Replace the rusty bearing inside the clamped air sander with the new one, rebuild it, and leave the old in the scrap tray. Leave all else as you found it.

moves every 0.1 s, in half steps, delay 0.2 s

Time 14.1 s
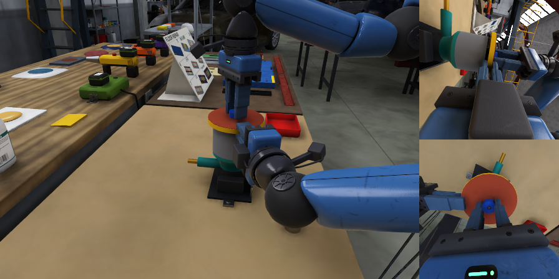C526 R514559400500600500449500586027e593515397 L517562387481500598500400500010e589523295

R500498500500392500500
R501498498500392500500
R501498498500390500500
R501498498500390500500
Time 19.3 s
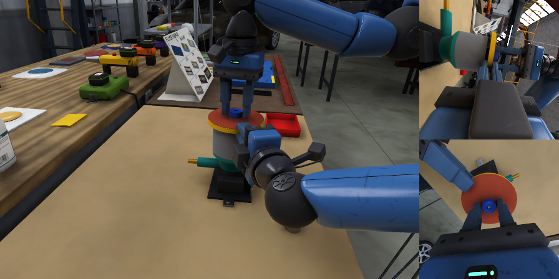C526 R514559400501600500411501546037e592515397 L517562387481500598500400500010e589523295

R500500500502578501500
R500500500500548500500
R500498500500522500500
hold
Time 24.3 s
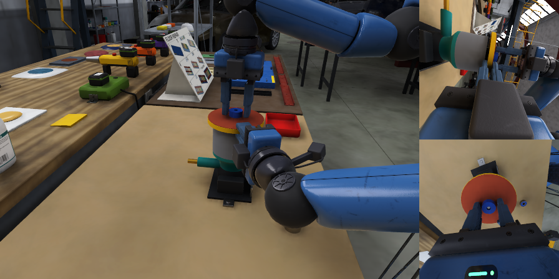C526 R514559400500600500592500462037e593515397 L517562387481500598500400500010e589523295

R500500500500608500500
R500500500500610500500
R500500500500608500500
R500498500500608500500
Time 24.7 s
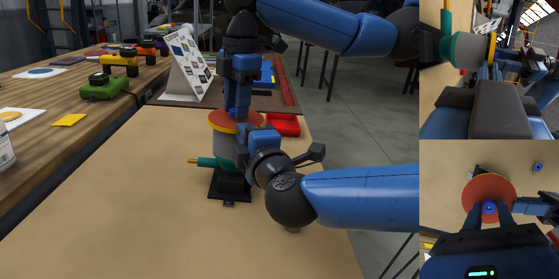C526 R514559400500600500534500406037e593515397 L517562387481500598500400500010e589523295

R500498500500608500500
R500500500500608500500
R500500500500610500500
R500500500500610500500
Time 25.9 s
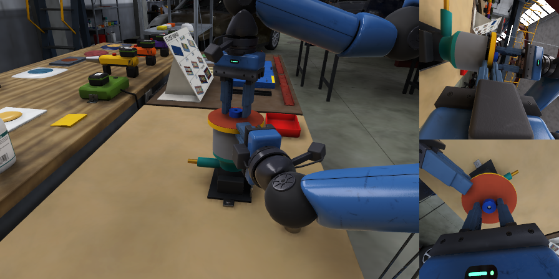C526 R514559400500600500417500555037e593515397 L517562387481500598500400500010e589523295

R500500500500578500500
R500498500500548500500
R500498500500524500500
R500498500
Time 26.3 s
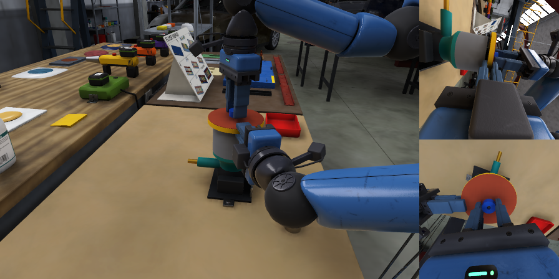C526 R514559400500600500470500595027e593515397 L517562387481500598500400500010e589523295

hold
hold
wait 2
R500498500500484500500
R500498500500462500500
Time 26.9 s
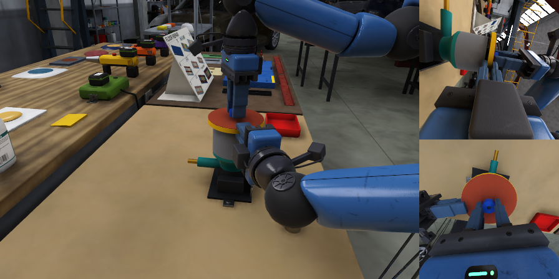C526 R514559400500600500476500597027e593515397 L517562387481500598500400500010e589523295

R500498500500432500500
R500498500500406500500
R500498500500394500500
R500498500500392500500
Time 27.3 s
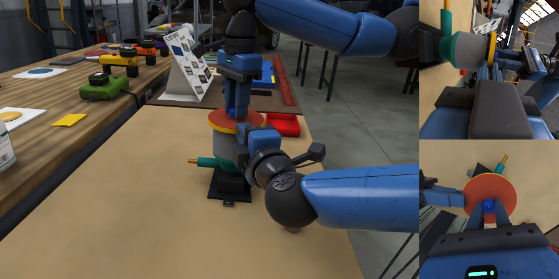C526 R514559400500600500441500580027e593515397 L517562387481500598500400500010e589523295

R500498500500392500500
R501498498500390500500
R501498498500390500500
R501498498500392500500
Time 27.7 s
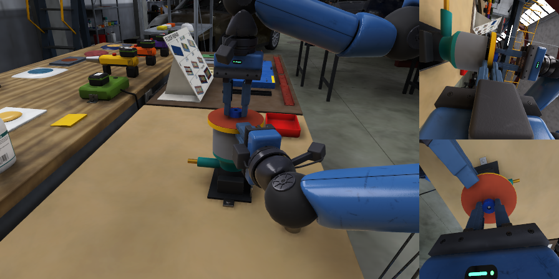C526 R514559400500600500401500510027e593515397 L517562387481500598500400500010e589523295

R503498500500392500500
R503498500500392500500
R503498500500390500500
R503498500500390500500
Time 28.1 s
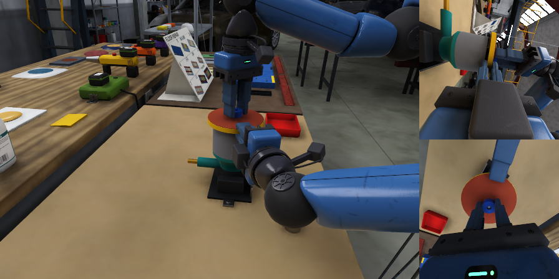C526 R514559400500600500426500433027e593515397 L517562387481500598500400500010e589523295

R503498500500392500500
R503498500500392500500
R503498500500392500500
R503498500500392500500
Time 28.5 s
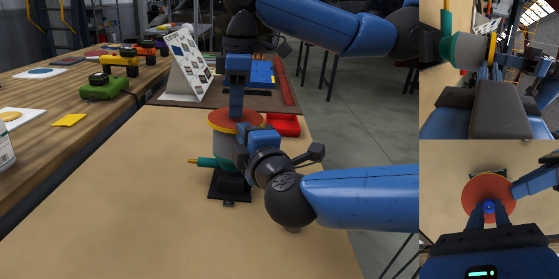C526 R514559400500600500500500400027e593515397 L517562387481500598500400500010e589523295

R503498500500392500500
R502498501500390500500
R502498501500390500500
R502498501500392500500
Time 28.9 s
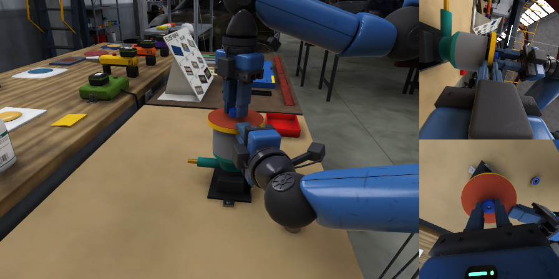C526 R514558400500600500574500433027e593515397 L517562387481500598500400500010e589523295

R502498501500392500500
R502498501502392501500
R502498501502392501500
R502498501500390500500
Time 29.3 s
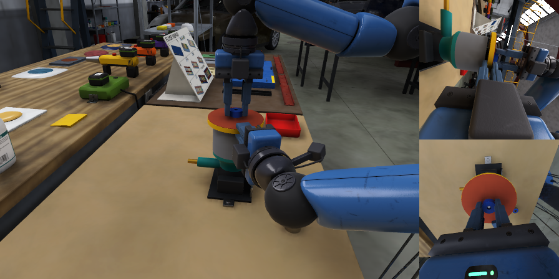C526 R514558400500600500600500510027e593515397 L517562387480500598500400500010e589523295

R502498501500390500500
R502498501500398500510
R502498501500422500500
R502498501500454500500
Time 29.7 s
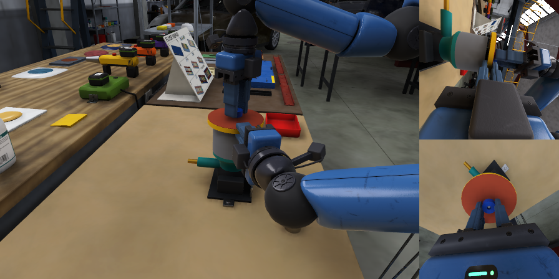C526 R514558400500600500560500580027e593515397 L517562387480500598500400500010e589523295

R500498500500492500500
R500500500500528500500
R500500500500566500500
R500500500500596500500
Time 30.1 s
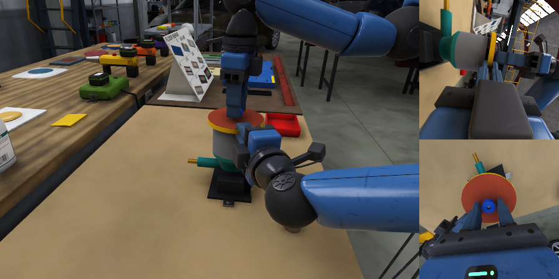C526 R514558400500600500540500592037e593515397 L517562387480500598500400500010e589523295

R500500500500606500500
R500500500500608500500
R500500500500608500500
R501500498500608500500
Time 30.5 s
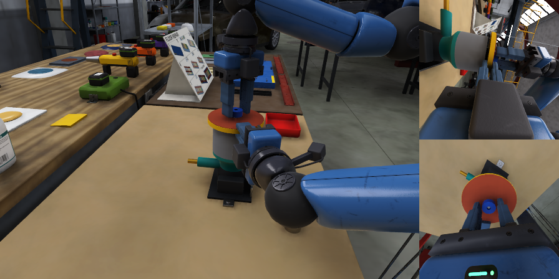C526 R514558400500600500590500543037e593515397 L517562387481500598500400500010e589523295

R501498498500610500500
R500498500500610500500
R500500500500608500500
R500500500500608500500
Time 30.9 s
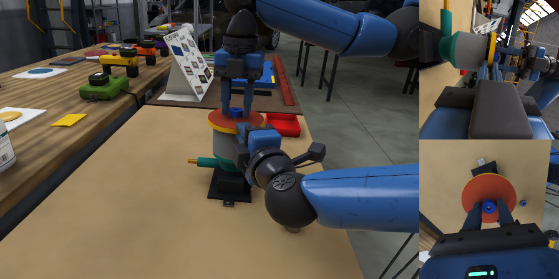C526 R514558400500600500592500462037e593515397 L517562387481500598500400500010e589523295

R500500500500608500500
R500498500500608500500
R500498500500608500500
R500500500500608500500
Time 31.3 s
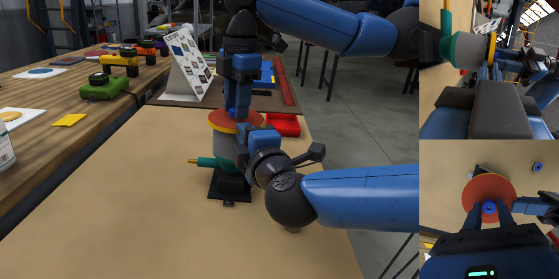C526 R514558400500600500534500406037e593515397 L517562387481500598500400500010e589523295

R500500500500608500500
R500500500500610500500
R502500501500610500500
R502500501500608500500
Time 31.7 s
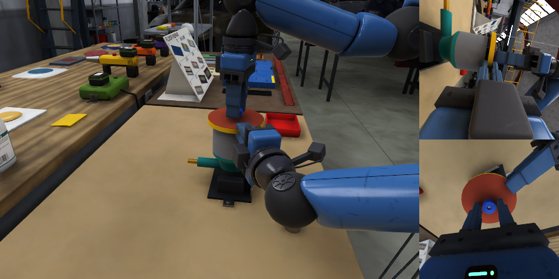C526 R514558400500600501453500412037e593515397 L517562387481500598500400500010e589523295

R500498500499608502500
R500498500499608502500
R501500498500608500500
R501500498500608500500
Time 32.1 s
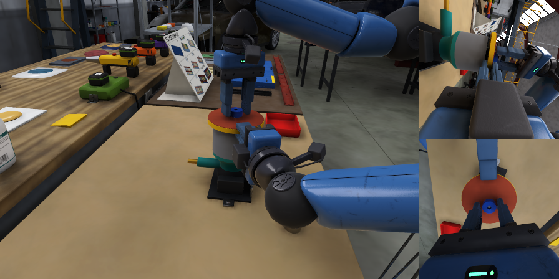C526 R514558400500600500403500476037e593515397 L517562387481500598500400500010e589523295

R500500500500608500500
R500500500500610500500
R500498500500608500500
R500498500500604500463
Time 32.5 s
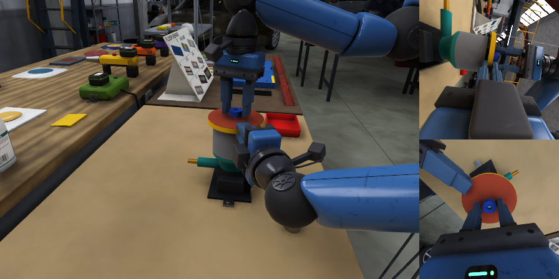C526 R514558400500600500417500555037e593515397 L517562387481500598500400500010e589523295

R500500500500578500500
R500500500500548500500
R500500500500524500500
hold
